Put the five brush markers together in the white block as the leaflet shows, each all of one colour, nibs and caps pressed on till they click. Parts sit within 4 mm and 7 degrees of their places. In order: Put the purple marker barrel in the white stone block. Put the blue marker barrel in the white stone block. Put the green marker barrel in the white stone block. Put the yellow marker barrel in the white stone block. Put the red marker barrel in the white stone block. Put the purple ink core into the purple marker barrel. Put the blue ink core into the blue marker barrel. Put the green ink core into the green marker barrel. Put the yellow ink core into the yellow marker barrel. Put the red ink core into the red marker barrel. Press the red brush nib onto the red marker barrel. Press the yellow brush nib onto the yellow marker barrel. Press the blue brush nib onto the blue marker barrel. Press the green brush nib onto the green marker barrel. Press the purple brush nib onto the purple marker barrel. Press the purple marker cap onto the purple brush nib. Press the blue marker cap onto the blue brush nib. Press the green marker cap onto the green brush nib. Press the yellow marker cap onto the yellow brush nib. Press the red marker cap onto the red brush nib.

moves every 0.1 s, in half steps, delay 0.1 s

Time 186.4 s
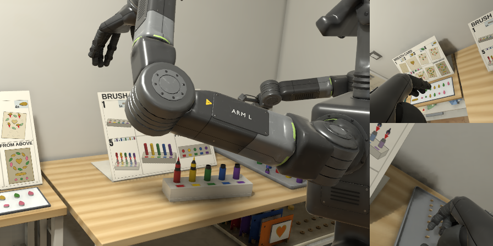C515 R563608645497600508462492592014t515526624i516567625m506544574r490541566l478538559e651547607 L465531491500600500582500443096t515512623i521394624m504394625r487393622l472396602e491535419

R553508591504506502500
R555508591502506502500
R553506589502506500500
R555508591504506500500
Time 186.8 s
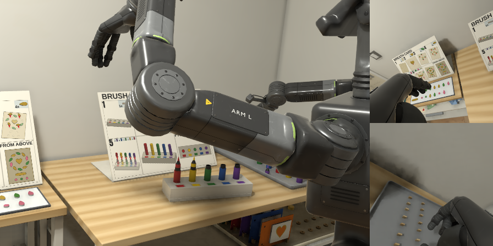C515 R574610665496600509466490594014t515526624i516567625m506544574r490541566l478538559e656550606 L464531491500600500582500443096t515512623i521394624m504394625r487393622l472396602e491535419

R555508591504506500500
R553508591504508502500
R553508591504508502500
R551512589504506500500
